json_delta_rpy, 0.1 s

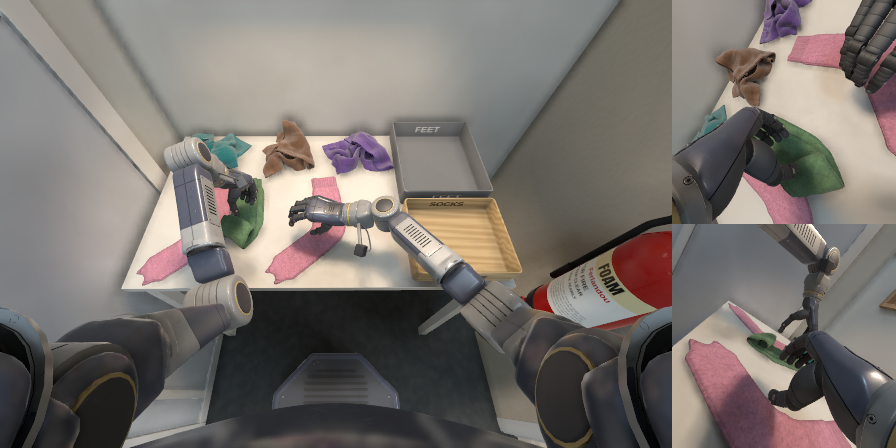R 494 89 865, 11 56 -82, 17 80 57, 50, tips 15 14 125, 21 79 126, 4 79 125, -13 80 122, -27 82 110. L 553 260 881, -23 12 -97, -87 42 26, 42, tips 15 -18 124, 21 -75 125, 4 -76 125, -13 -76 122, -28 -78 109. Base. Head 0 58. Camera 103 0 1509, 53 0 -85, 0 -100 0

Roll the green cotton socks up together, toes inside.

{"right": {"grip": 0.52}, "left": {"position": {"x": -4.3, "y": 2.1, "z": 2.2}, "rotation": {"roll": -1.3, "pitch": -3.1, "yaw": 0.2}}}
